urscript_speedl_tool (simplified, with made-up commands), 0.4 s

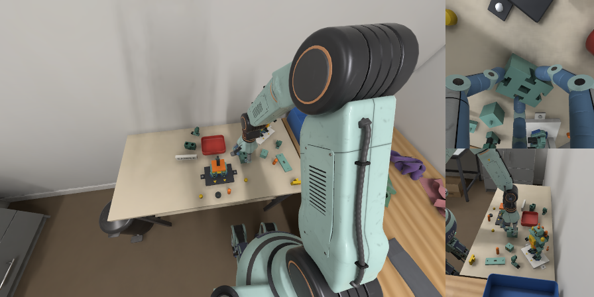R 111 661 373, 0 100 0, -21 0 98, 46, tips 0 -30 146, 28 16 146, -28 16 146. Base. Camera 705, 0 85 53, 100 0 0

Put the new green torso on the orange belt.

speedl(in_tool([0.006, -0.003, -0.068, 0.00, 0.00, -0.07]), a=5)
rq_move(198)
set_thumb([0.000, 0.000, 0.000])
set_index([0.000, 0.000, 0.000])
set_middle([0.000, 0.000, 0.000])
set_base([0.000, 0.000, 0.000])
